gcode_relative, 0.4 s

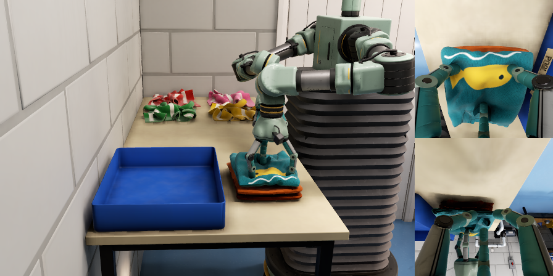R 340 285 99, -3 52 -86, -88 40 27, 36, tips 0 -23 147, 24 14 146, -23 14 146. L 394 496 71, 0 0 -100, 85 53 0, 100, tips 0 55 146, 48 -28 147, -54 -31 147. Base. Camera 619 1540 506, -6 -95 -31, -100 6 1

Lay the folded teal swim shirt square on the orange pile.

T1 G91 G1 X-7.8 Y36.4 Z-12.9 A9.0 B0.2 C-0.4 S22.1
T1 M100 (thumb) 0.0 6.1 0.0
T1 M100 (index) -4.3 -2.7 0.0
T1 M100 (middle) 4.4 -2.3 0.0
T2 G91 G1 X0.0 Y0.0 Z0.0 A0.0 B0.0 C0.0 S100.8
